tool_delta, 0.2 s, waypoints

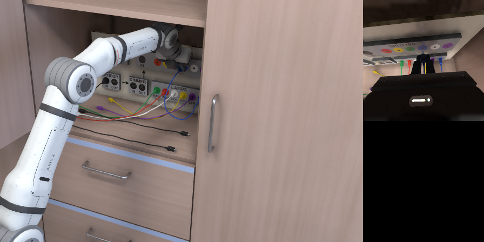R 20 465 1410, 27 67 69, 93 1 -36, 11. Base. Camera 655, 2 43 90, 100 -5 0

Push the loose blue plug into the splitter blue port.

R501500502500501500489 B500500500
